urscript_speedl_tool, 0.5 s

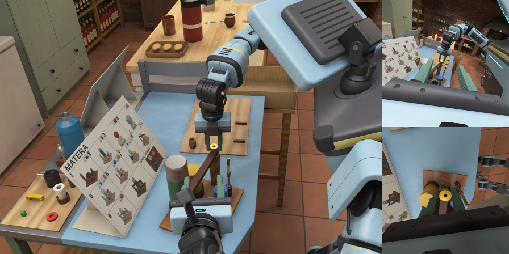R 21 727 932, 0 100 1, 100 0 -8, 26. L -14 525 552, 5 7 100, 100 -4 -5, 57. Base. Camera 909, -4 57 82, 100 8 0

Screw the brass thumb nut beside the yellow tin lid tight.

speedl(in_tool([0.000, 0.000, -0.002, -0.01, 0.01, 0.01]), a=5) # right
rq_move(168) # right
speedl(in_tool([0.000, 0.000, 0.000, 0.00, 0.00, 0.00]), a=5) # left
rq_move(123) # left
set_base([0.000, 0.000, 0.000])
